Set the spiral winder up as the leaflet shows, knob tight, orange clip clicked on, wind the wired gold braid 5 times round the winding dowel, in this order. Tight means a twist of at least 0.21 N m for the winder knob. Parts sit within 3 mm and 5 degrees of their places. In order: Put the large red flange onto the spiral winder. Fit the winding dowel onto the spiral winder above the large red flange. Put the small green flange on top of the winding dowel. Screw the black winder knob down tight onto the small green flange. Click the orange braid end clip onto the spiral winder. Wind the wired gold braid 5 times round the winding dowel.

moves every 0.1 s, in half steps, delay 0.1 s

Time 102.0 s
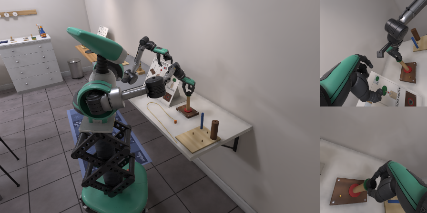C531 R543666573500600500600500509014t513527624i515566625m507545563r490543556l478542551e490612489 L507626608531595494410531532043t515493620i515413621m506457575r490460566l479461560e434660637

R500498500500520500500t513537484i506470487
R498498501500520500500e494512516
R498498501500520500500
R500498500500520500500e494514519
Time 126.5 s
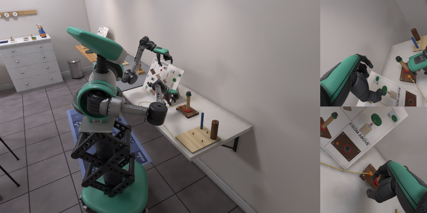C531 R515685572517599499571488569023t514521625i515574626m507543574r490541566l478539559e491640470 L507625608531595494411531532043t515493620i515413621m506457575r490460566l479461560e434660637

Rt501469499i501530498
Rt501474497i501522496
hold
hold
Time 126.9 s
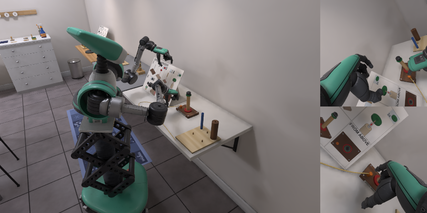C531 R515685572517599499571488569068t515490623i515602625m507543574r490541566l478539559e491640470 L507626608531595494411531532043t515493620i515413621m506457575r490460566l479461560e434660637

hold
hold
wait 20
R500502478501502502500t500510501i500496500
R498504455501504502500t500516501i500491500
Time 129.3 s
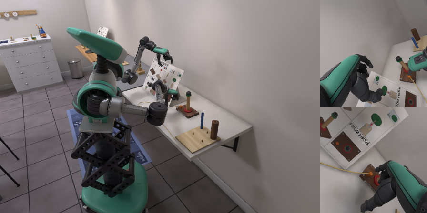C531 R515685572517599499571488569070t515488623i515601625m507543574r490541566l478539559e491641468 L507626608531595494411531532043t515493620i515413621m506457575r490460566l479461560e434660637

R497506429501508504500t500516498i500490500
R497508412501510504500t500513492e491502421
R498512402500512507500t500514484i500493491e486498413
R498512402500512507500t500510485i500489483e480498412
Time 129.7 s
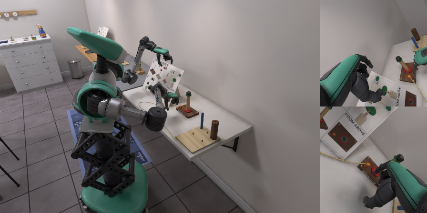C531 R514687557514599499576489565044t516508619i515590625m507543574r490541566l478539559e489641452 L507626608531595494411531532043t515493620i515413621m506457575r490460566l479461560e434660637

R498512402501514509500t501511490i501489483e473500412
R497512400501516509500t501511496i501491489e467498413
R497510400501518512500t501511499i501490497e462494417
R497512400501518512500t501510500i501489500e457492420
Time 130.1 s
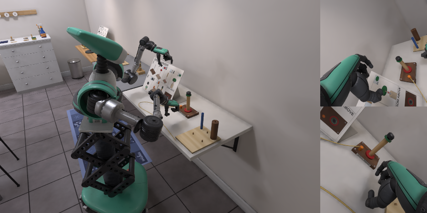C531 R513689536508600500583493556023t517522607i516576608m507543574r490541566l478539559e481641434 L507626608531595494411531532043t515493620i515413621m506457575r490460566l479461560e434660637

R498514402500516510500t501506500i502489500e451488419
R498514402500512507500i501495500
R499516411499510506500t500502500i500496500
R498522423499510506500t499497499i500497499r500500499
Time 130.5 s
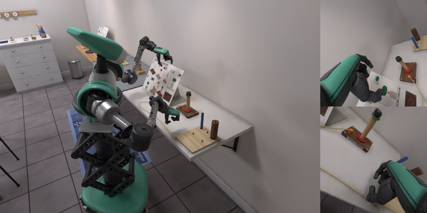C531 R512692515502600500588498547009t518530607i518565608m507543574r490541566l478539559e470638418 L507626608531595494411531532043t515493620i515413621m506457575r490460566l479461560e434660637

R497530451i500498500r500499500
R497532475t500501500
R500522493t501505498i501495498m500500499r500500499l501500499
Rt501501500i500499500m499500500r500501500l501500500
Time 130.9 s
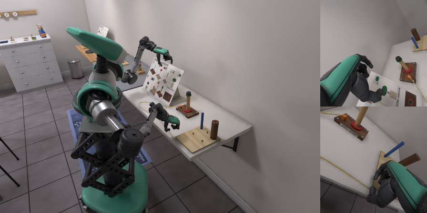C531 R511698506500600500590500544009t517529606i518563608m507543574r490540566l478539559e464639413 L507626608531595494411531532043t515493620i515413621m506457575r490460566l479461560e434660637

Rt500501499i500498499
R500500500t500500501i499503501m500500501r500500501
R500502500500502500500
R499512503500508500500
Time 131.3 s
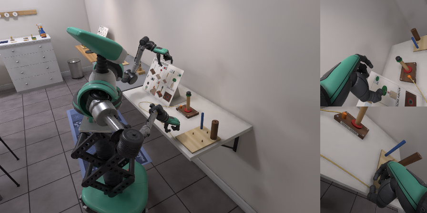C531 R511698506500600500590500543006t517531606i518561607m506543574r490540566l479539559e465639414 L507626608531595494411531532043t515493620i515413621m506457575r490460566l479461560e434660637

R499522503500514500500
R499528503501516502500
R499528503502512499500
R499528503
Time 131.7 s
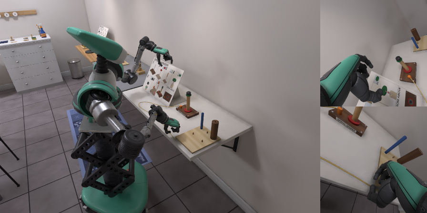C531 R511703507499600500594500535007t518532606i518563608m506543574r490540566l479539559e466643416 L507626608531595494410531532043t515493620i515413621m506457575r490460566l479461560e434660637

R500526500500502500500e503506505
R499516498
hold
hold
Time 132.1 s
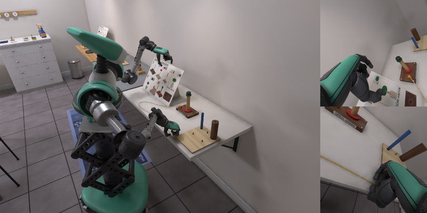C531 R511707507500600500594500533007t518532606i518563608m506543574r490540566l479539559e466643416 L507626608531595494410531532043t515493620i515413621m506457575r490460566l479461560e434660637

hold
R498502501
R501506502
R501508502499498498500
R500508500
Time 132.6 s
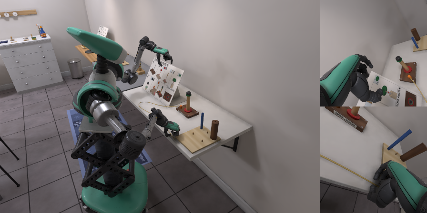C531 R511708507500600500594500534007t518532606i518563608m506543574r490540566l479539559e466644417 L507626608531595494410531532043t515493620i515413621m506457575r490460566l479461560e434660637

R498508501500500500500
R500508500
R500500500500500500500
Ri500500501
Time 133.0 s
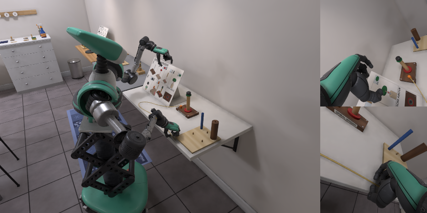C531 R511709507500600500594499534006t517532606i518563607m506543574r490540566l479539559e466644417 L507625608531595494411531532043t515493620i515413621m506457575r490460566l479461560e434660637

hold
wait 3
Rt500503500i500498500
Rt500505500i500495500
hold
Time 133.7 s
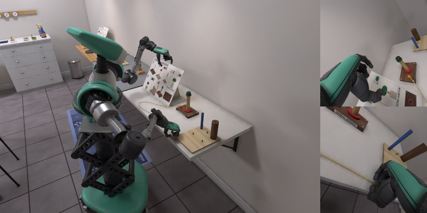C531 R511709507501600500594499534005t518533606i518562607m506543574r490540566l479539559e466644417 L507626608531595494411531532043t515493620i515413621m506457575r490460566l479461560e434660637

Ri500496500
Ri500496500
Rt500501500i501496500
Rt500501500i500496500
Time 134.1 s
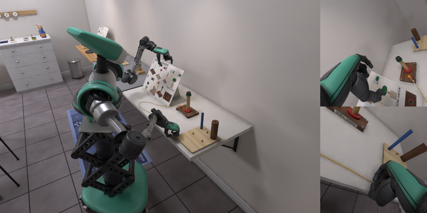C531 R511709507501600500594499534000t517537606i519556607m506543574r490540566l479539559e466644417 L507626608531595494411531532043t515493620i515413621m506457575r490460566l479461560e434660637

Rt500502500i500496500
Rt500503500i500496500
Rt500504500
Rt500504500i501496500
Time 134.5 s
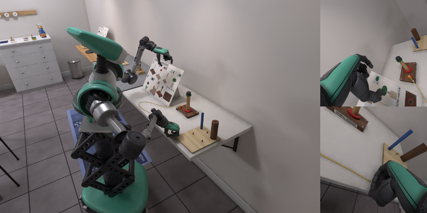C531 R511709507501600500594499534000t518538607i519553608m506543574r490540566l479539559e466644417 L507626608531595494411531532043t515493620i515413621m506457575r490460566l479461560e434660637

Rt500505499
Rt500501499i500499500
Rt501506497i501495497m500500499r500500499l500500499
Rt501510494i501491494m500500497r500500497l500500497
R499498498t501513492i502489492 Lt500499498i500503496
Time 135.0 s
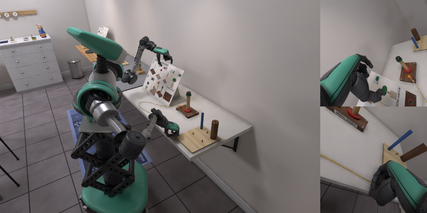C531 R511709507501600500594499534000t518539607i520552608m506543574r490540566l479539559e466644417 L507626608531595494411531532043t515493620i515413621m506457575r490460566l479461560e434660637

R498480494i501489493m500500497r500500497 Lt500493490i500508488
R499456491m500500497r500500497l501500498 Lt501488487i501511488
R499438488m500500497r500500497l501501498 Lt501489489i501510492
R500432483m500500497r500500497l501501498 L501500497t501491494i501510497
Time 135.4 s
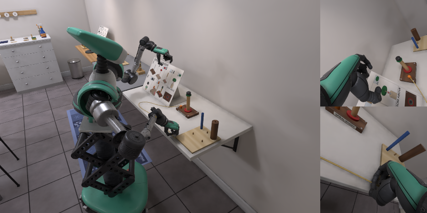C531 R511703506501600500594499534000t517539607i519552608m507544570r490540562l479539556e465641414 L507626608531595494410531532029t516484610i516423609m506457575r490460566l479461560e434660637

R501432477m500500497r500500497l500500498 L508510480t501492498i501510499
R504434468497496499500m500500497l500500498 L516520457500498500500t501490499i501511499
R513442445497486495500m500500497r500501497l500500498 L525532431i501505500
R520450423495476493500m500500497l500501498 L533538414500498500500i501505500
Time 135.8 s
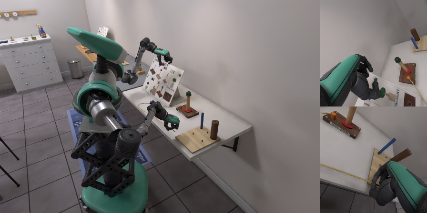C531 R511689500501600499593499536000t517539607i519552608m507544566r491540559l479540553e459634408 L509629602531595495410531531013t517473606i518435608m506457575r490460566l479461560e435661636

R518456407494472492500 L533544404500496500500t500498500i500501500
R514458400493470490500m500501498r499501499 L532546402t500499498i501508497m500500498r500500499l500500499e533514474
R503460398495468489500l500501499 L529546402499496498500t500502500i500501500m500500499r499500500l499500500e538518467
R493460398495468489500r499501499 L527546401499496498500t500498501r500500501
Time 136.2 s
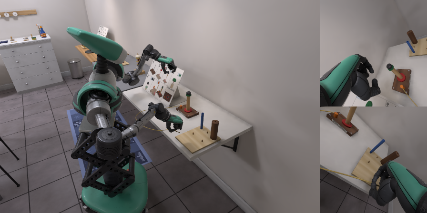C531 R515680481509600496584495555000t517540607i519552608m507544563r490541557l479541552e439624398 L516638582530595495409530530006t517470605i518440606m506457574r490460566l479461559e441663631

R484458397493470490500r500501499 L522548402499496498500t501491497i501507497m500500499r500500499l500500499
R478458398493470490500r500502499 L517550401500496500500t500499501i500499501m500500501r501500500l501500500
R472460400493468490500e394476498 L511552400500496500500t500500501
R471460398493466490500e407488506 L508550402t500503502i499495502r500500501
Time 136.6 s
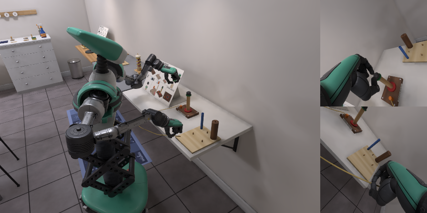C531 R511671459518598495569491572000t517540607i519552608m507545563r490543556l478542551e415616396 L520648561530595497408530527001t518466605i519442606m506457574r490460565l479461559e449667622

R474460399493466490500e424500509 L502550408499498498500
R477462399494466492500 L501546414499496498500
R481460399494466492500 L500544420
R484462397493466493500 L499542421500498500500
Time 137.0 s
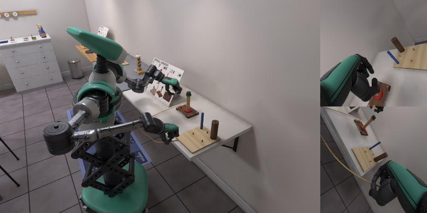C531 R506662438527596496550489586000t517540607i519552608m507545563r490543556l478542551e401617398 L520659542531595497408531524005t518468607i518439608m506457574r490460566l479461559e454671610

R484462397492468491500 L497544422
R484464397492468491500 L498542426500498500500
R484464397494468492500 L497536436
R484464399494468492500 L497526451
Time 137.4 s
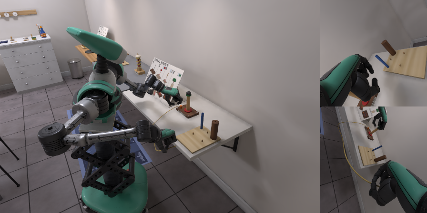C531 R503654417536593498529491595000t517540607i519552608m507545563r490543556l478542551e400619399 L519668526531595498408531523005t518468607i518439608m506457574r490460566l479461559e456675600

R485466401493470493500 L499514474
R484468407493470493500 L500504493
R488476426494476495500
R491484448496482498500e528504495
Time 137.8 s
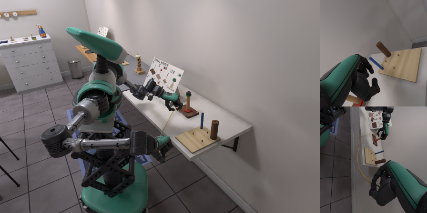C531 R499647396543590503508493599000t517540607i519552608m507545563r490543556l478542551e405619397 L519670521531595498408531523005t518468607i518439608m506457574r490460566l479461559e456675597

R496492473496490501500e524508496
Re509502499
R500500500
hold
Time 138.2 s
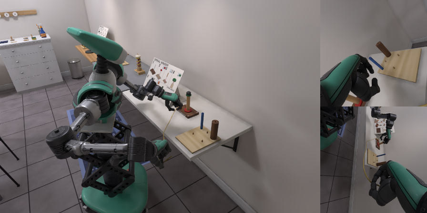C531 R498645392543590504502495600000t517540607i519552608m507545563r490543556l478542551e407620397 L519670521531595498408531523005t518468607i518439608m506457574r490460566l479461559e456675597

hold
R500500500
hold
hold
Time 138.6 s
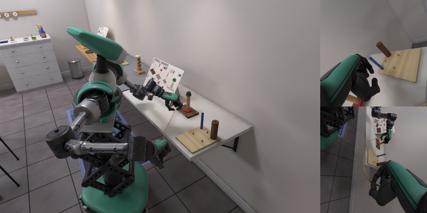C531 R498645391543590503502495600000t517540607i519552608m507545563r490543556l478542551e407620397 L519670521531595498408531523005t518468607i518439608m506457574r490460566l479461559e456676598

R500500500
hold
hold
hold
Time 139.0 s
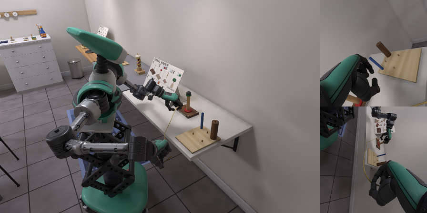C531 R498645391543590503502496600000t517540607i519552608m507545563r490543556l478542551e407620397 L519670521531595498408531523005t518468607i518439608m506457574r490460566l479461559e456676598

R499498496
R499496491
R498496490
R499498491
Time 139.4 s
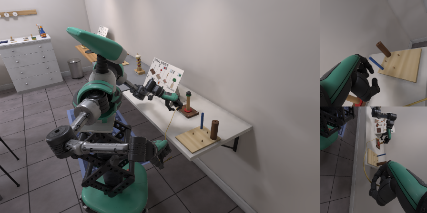C531 R498645390543590503502495600000t517540607i519552608m507545563r490543556l478542551e408620397 L519670521531595498408531523005t518468607i518439608m506457574r490460566l479461559e456676598

R499498491
R499496491
R499496491
R499496491
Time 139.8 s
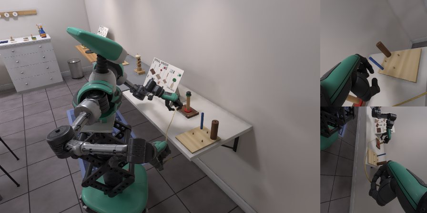C531 R498644388543590503502495600000t517540607i519552608m507545563r490543556l478542551e409620397 L519670521531595498408531523005t518468607i518439608m506457574r490460566l479461559e456676598

R497496492
R497496492
R499496491
R499496491
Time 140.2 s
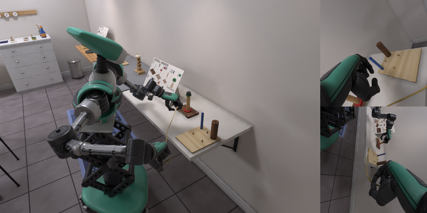C531 R497644387543590503502495600000t517540607i519552608m507545563r490543556l478542551e409620397 L519670521531595498408531523005t518468607i518439608m506457574r490460566l479461559e456676598

R499498491
R499498491
R499496491
R499496491
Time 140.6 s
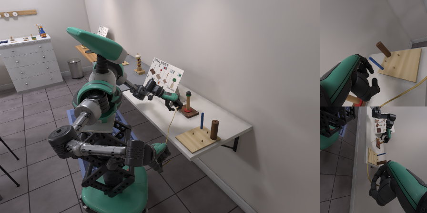C531 R497643385543590503502495600000t517540607i519552608m507545563r490543556l478542551e410619396 L519670521531595498408531523005t518468607i518439608m506457574r490460566l479461559e456676598

R499498491
R498498490
R498496490
R497496492
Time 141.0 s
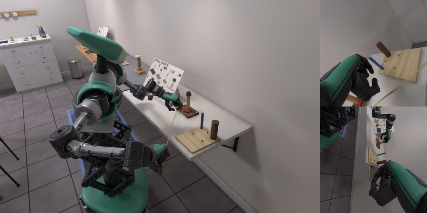C531 R497643383543590503502495600000t517540607i519552608m507545563r490543556l478542551e411619396 L519670521531595498408531523005t518468607i518439608m506457574r490460566l479461559e456676598

R497496492
R499496491
R499496491
R498498490
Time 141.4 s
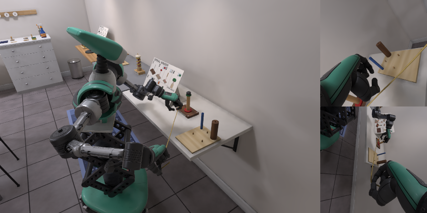C531 R497642381543590503501496600000t517540607i519552608m507545563r490543556l478542551e412619396 L519670521531595498408531523005t518468607i518439608m506457574r490460566l479461559e456676598

R498498490
R498496490t502512492
R499500498
hold
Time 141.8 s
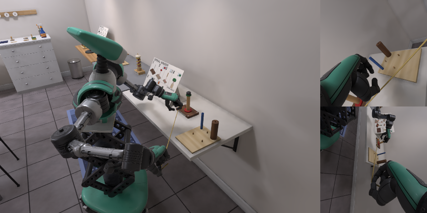C531 R497642380543590503501496600000t518540607i519553609m507545563r490543556l478542551e412619396 L519670522531595498408531523005t518468607i518439608m506457574r490460566l479461559e456676598

hold
hold
hold
hold
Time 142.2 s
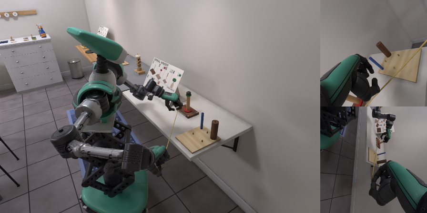C531 R497642380543590503502496600000t518540607i519553609m507545563r490543556l478542551e412619396 L519670521531595498408531523005t518468607i518439608m506457574r490460566l479461559e456676598

hold
hold
R499498498 L496514498
L494528495
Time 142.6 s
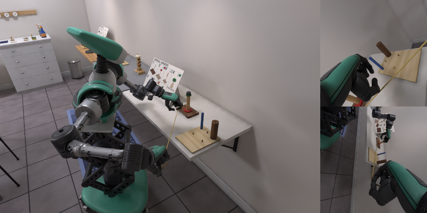C531 R497642380543590503502496600000t518540607i519553609m507545563r490543556l478542551e412619396 L519670521531595498408531523005t518468607i518439608m506457574r490460566l479461559e456676598

L491542494
L491546494
L497542495
L502530496
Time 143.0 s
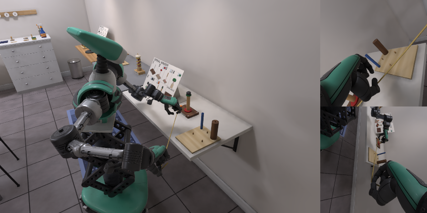C531 R497642380543590503502496600000t518540607i519553609m507545563r490543556l478542551e412619396 L517679520531595498408531523005t518468607i518439608m506457574r490460566l479461559e451679599

L502516499
hold
hold
hold
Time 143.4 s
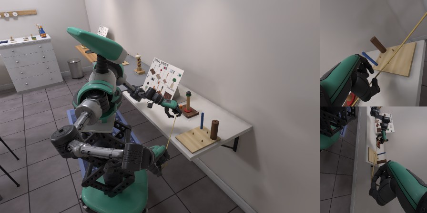C531 R497642380543590503502496600000t518540607i519553609m507545563r490543556l478542551e412619396 L517682520531595498408531523005t518468607i518439608m506457574r490460566l479461559e451679600

hold
L503508498500498500500
L506514498
Ri503488492 L506514498
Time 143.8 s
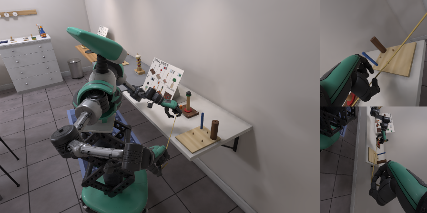C531 R497642380543590503502496600000t518540607i519553609m507545563r490543556l478542551e412619396 L518683520531595498408531522005t518468607i518439608m506457574r490460566l479461559e450679599

L504510499
hold
hold
hold
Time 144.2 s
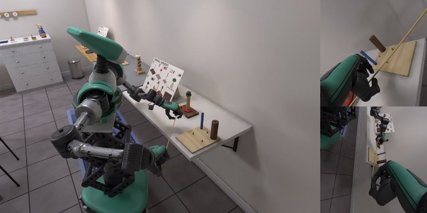C531 R497642380543590503502496600000t518540607i519553609m507545563r490543556l478542551e412619396 L519685520531595498408531522005t518468607i518439608m506457574r490460566l479461559e450680599

Lt500495500i501505500
hold
hold
Li500505500
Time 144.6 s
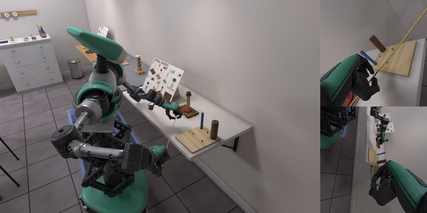C531 R497642380543590503502496600000t518540607i519553609m507545563r490543556l478542551e412619396 L519685520531595498408531522000t518464607i519443608m506457574r490460566l479461559e450680599

Li500505500
Li500505500
Lt500498499i501505499
Lt500496500i501505499
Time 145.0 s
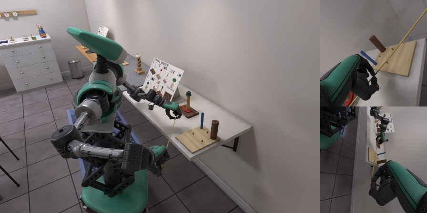C531 R497642380543590503502496600000t518540607i519553609m507545563r490543556l478542551e412619396 L519685520531595498408531522000t518463607i519448608m506457574r490460566l479461559e450680599

Lt500495499i501505498
Li500502499
Lt500497498i501504498m500500499r500500499
Lt500494496i501507496m500500497r500500497l500500498
Lt501491494i502509494
Lm500500497r500500497l501500497
L499498498m500500497r500500497
L498494494m500500497r500500497l501499497
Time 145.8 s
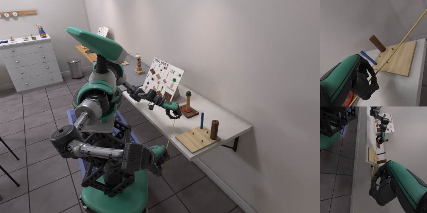C531 R497642380543590503502496600000t517540607i519553609m507545563r490543556l478542551e412619396 L519685520531595498407531522000t518461606i519449608m507456571r490460563l479461556e450680599

L497494492m500500497r500500497
Lm500500497r500500497l500500498
L497496495m500500497r500500497l500500498
Lm500500497l500500498
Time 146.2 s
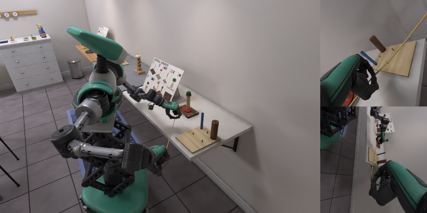C531 R497642380543590503502496600000t517540607i519553609m507545563r490543556l478542551e412619396 L519685519531595498407531522000t518461606i519449608m507456567r491460559l479460554e450680599

Lm500500497r499499498
Ll500499499
Lm500499498l500499499
R499492503501500497500 L511494495498500501500r500499499
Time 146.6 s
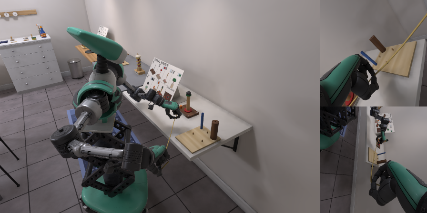C531 R497642380543590503502496600000t517540607i519553609m507545563r490543556l478542551e412619396 L518684519531595498407531522000t518461606i519449608m507456564r490459557l479459552e450680599

R501480509500500493500 L533490494498500504500r500499499l500499499
R505464518499500491500 L559482498497500507500e536480485
R508452529500500490500 L582478502496500508500r500498499e545472484
R512444545502500489500 L594474510492498510500e545468481
